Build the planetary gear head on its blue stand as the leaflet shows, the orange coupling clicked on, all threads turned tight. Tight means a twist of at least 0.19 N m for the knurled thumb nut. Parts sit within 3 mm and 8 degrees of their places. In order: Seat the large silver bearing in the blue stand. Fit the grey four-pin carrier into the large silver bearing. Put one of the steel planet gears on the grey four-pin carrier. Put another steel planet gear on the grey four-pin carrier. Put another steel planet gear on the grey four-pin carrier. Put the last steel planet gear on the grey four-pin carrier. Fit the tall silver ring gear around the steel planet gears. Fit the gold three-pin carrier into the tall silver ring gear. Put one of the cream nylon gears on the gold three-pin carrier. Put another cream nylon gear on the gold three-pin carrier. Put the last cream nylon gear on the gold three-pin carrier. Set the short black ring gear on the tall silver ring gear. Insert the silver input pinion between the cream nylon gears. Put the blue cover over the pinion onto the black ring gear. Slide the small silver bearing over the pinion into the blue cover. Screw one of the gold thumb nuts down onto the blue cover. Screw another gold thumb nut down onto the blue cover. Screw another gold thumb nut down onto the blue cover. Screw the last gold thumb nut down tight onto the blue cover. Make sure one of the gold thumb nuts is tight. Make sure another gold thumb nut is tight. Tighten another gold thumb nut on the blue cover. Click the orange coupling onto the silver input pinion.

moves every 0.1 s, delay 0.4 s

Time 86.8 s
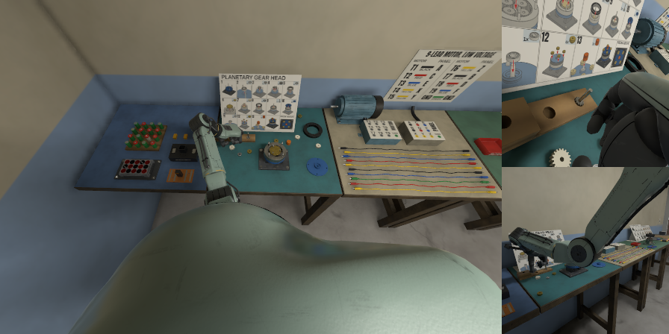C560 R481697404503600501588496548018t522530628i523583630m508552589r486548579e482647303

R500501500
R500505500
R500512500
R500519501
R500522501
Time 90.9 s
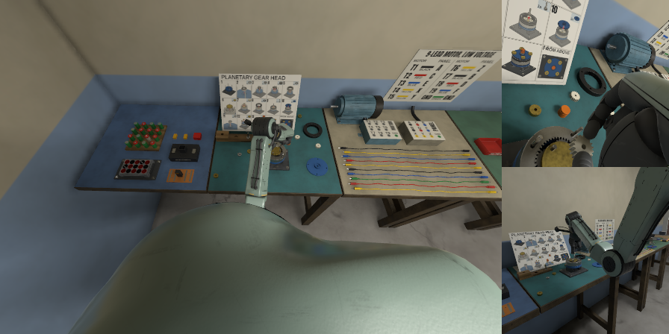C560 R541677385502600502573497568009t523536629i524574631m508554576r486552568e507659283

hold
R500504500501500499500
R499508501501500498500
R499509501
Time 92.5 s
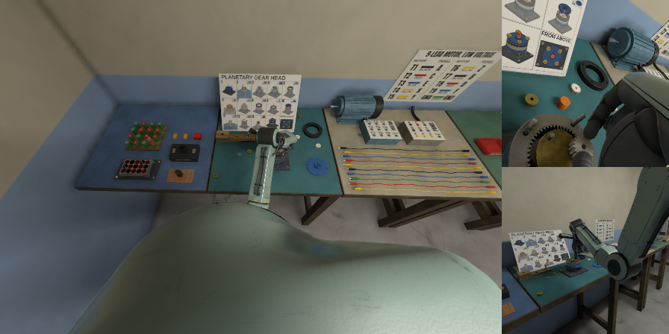C560 R542686384504600503573495568009t523536629i524574631m508554576r486552568e507660279

hold
Rt500498500i500502500
Rt500496500i499505500m500499505r500498504
Rt500497500i499505499m500500507r500499506
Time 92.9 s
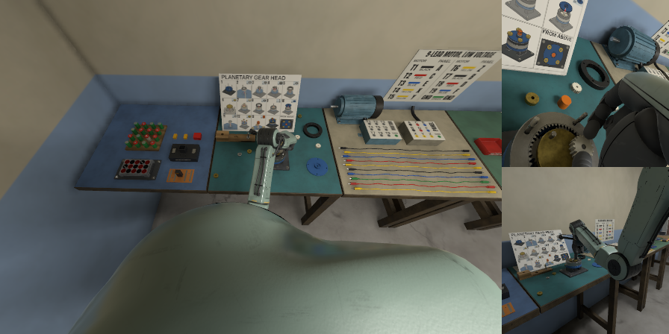C560 R542687384504600503573495568009t523535629i524574631m508554576r486552568e507660279

Rt499500500m500500507r500499506
Rm500500507r500499506
Rm500499506r500498505
R500499500m500499505r500498505
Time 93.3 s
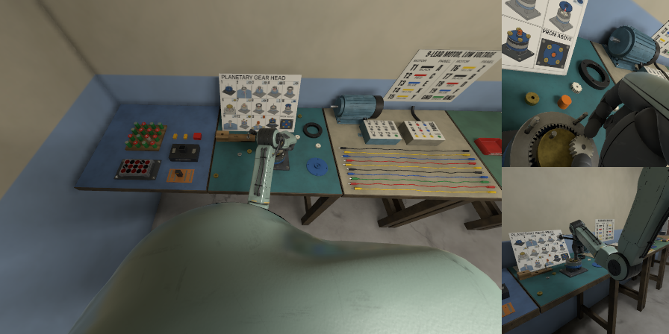C560 R542687384504600503573495568015t523532629i524579631m508553580r486550571e507660279

R501493500m500500503
R503486501t500498500i499502500
R512483505t500496500i499504500
R522484509500499500500
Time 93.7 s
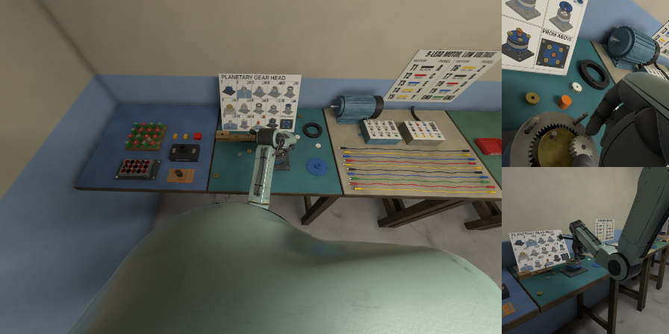C560 R542687384504600503573495568014t522533629i523580630m508552588r486549578e507660279

R534491513500498501500
R543500516499498501500
R547507518500498500500
R547512518
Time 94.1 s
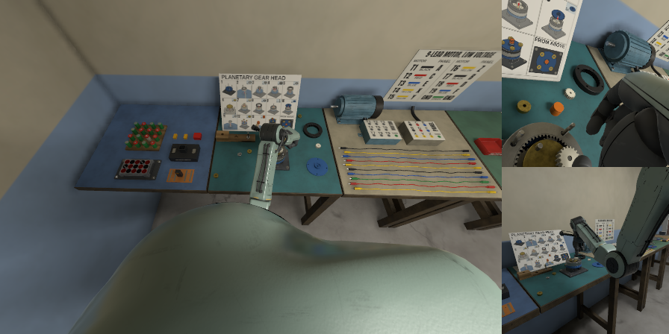C560 R546681386504600503573495568018t522530629i523583630m508553589r486548580e508659282

R545515518501498500500
R544516518
R544518517501498499500
R544520517501498499500
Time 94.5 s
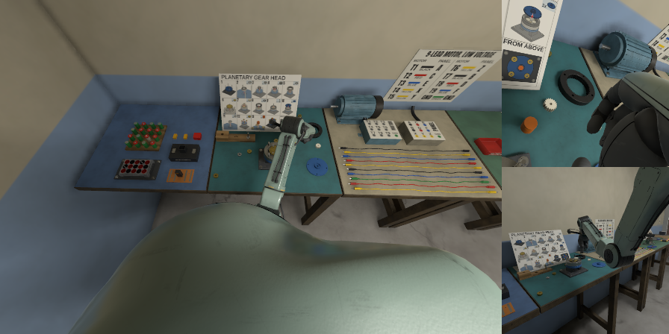C560 R565682393503600502571496571020t522529629i523584630m508553590r486548580e516655290

R542520516501499500500
R538518514501499500500
R528514510501499499500
R517510507501499499500
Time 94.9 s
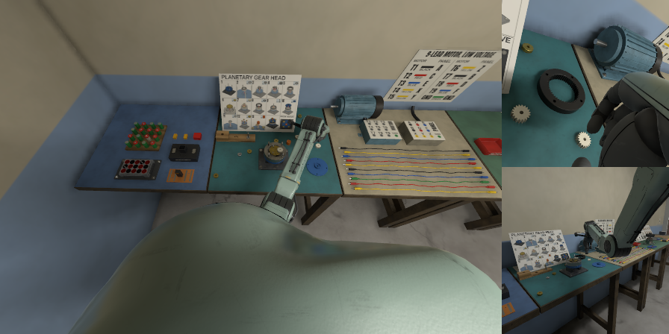C560 R587691401502600502568497573020t522529629i522584630m508553590r486548580e529646300

R508505503
R502501501
hold
hold
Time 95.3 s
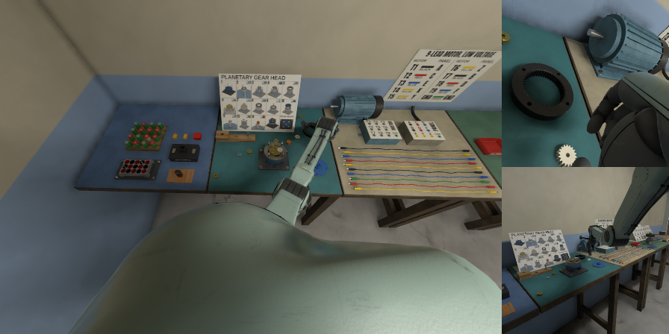C560 R600697406502600502567498574020t522529629i522584630m508553590r486548580e537638306

R499506501
R499512501
R499519501
R499522501
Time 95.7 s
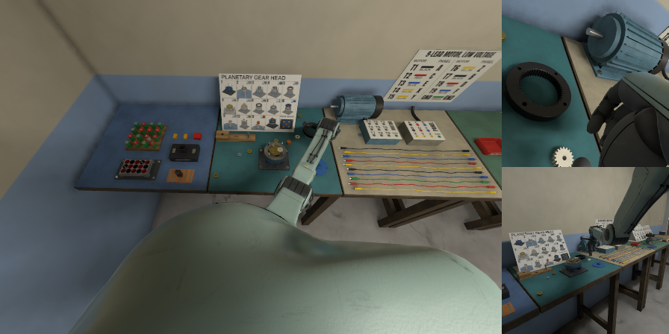C560 R601697407502600502567497574020t522529629i522584630m508553590r486548580e537638306

R499519500
R500512500t500502500i500498500
R500506500t500505500i500495500
R500503500
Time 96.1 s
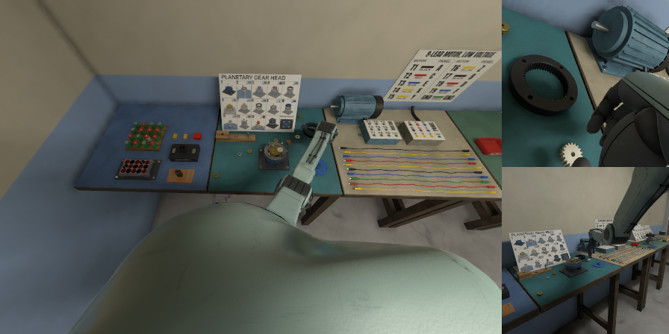C560 R600705407502600502567497574020t522529629i522584630m508553590r486548580e538637307

Ri500495500
Ri500495500
Rt500501500i501495500
Rt500502500i501495500
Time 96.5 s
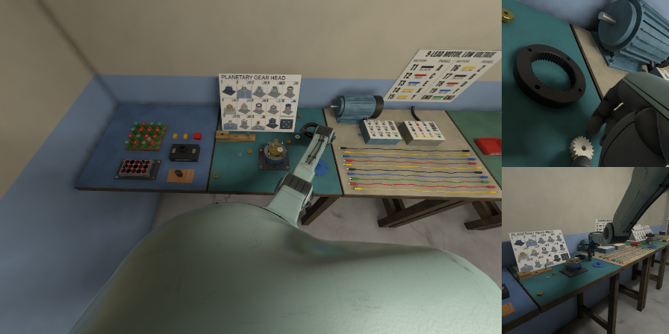C560 R600709407502600502567497574015t522532629i523581631m508553590r486548580e538636308

Rt500503500i500495500
Rt500504500i500495500
Rt500501499i500498499
Rt501504497i501495496m500500497r500501497
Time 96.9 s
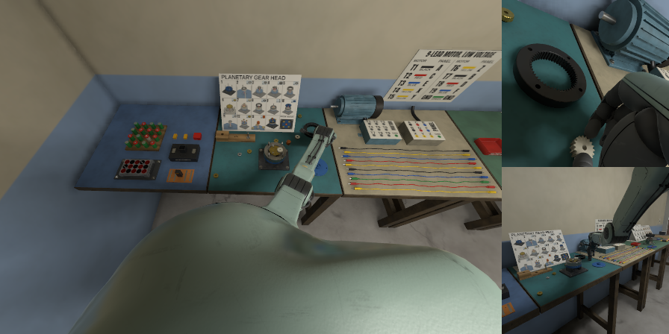C560 R600709407502600502567497574010t522534629i524575631m508553590r486548580e538636308

Rt501508496i502492495m500500496r500500496
hold
R500499500t501509496i502490495m500500496r500500497
R499493499m500500496r500500497
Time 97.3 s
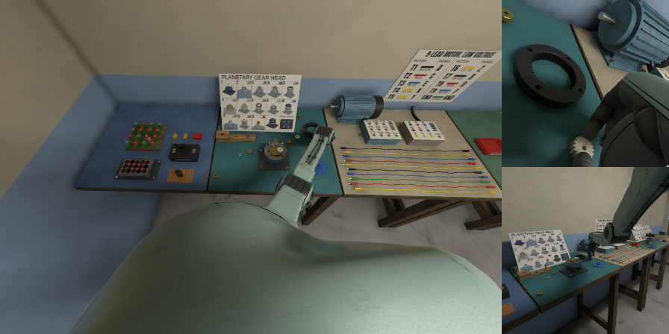C560 R600709407502600502567497574009t522535629i524574631m508553589r486548579e538636308

R497485499500499500500m500500496r500500497
R489476498500496500500m500500496r500501497
R482469496500494500500m500500496r500501497
R473468493500491500500
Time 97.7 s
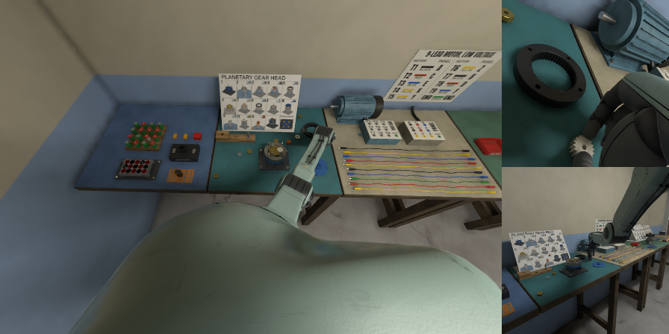C560 R600708407502600502567497574008t522536629i524574631m508553584r486549575e538636308

R466469491500488500500m500500497r500501497
R461473490499486501500
R458476490499485501500i501490496m500501498r500501498
R456478490499484501500
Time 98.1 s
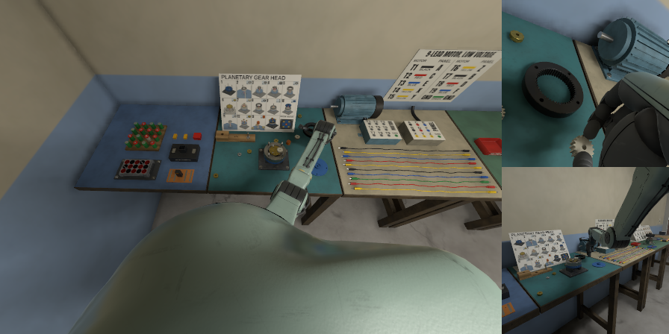C560 R592695405503600503560496580008t522536629i524574631m508553579r486550571e533643302

R454480489499484501500
R453483489499483501500
R453486489499483501500
R453488489499483501500
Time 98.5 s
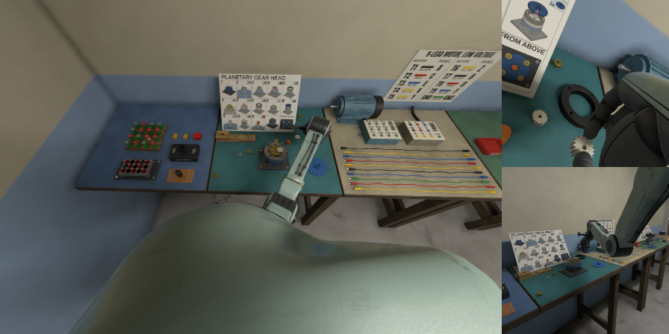C560 R577685401502600504543495590009t522536629i524574631m508553576r486551568e528648297

R452491489499483501500
R454496489499484501500
R458501490500485501500
R469507493500489501500
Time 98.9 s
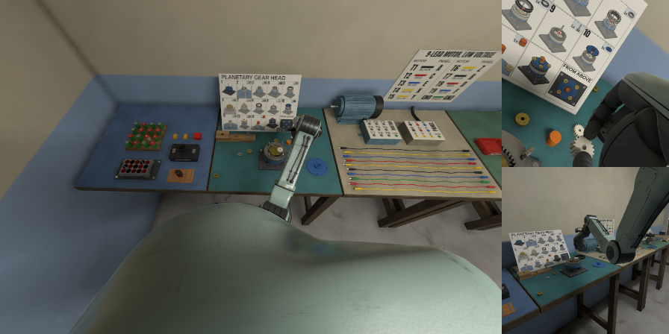C560 R554677396502600504516496599009t522536629i524574631m508554576r486551568e520654290

R483511496499494501500
R493509498499497501500
hold
hold
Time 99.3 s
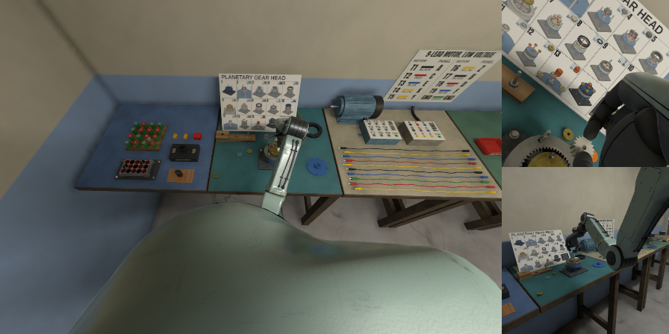C560 R536677392501600504495496600009t522536629i524574631m508554576r486551568e515657286

hold
R501504500500500501500
R501508501
R501510501
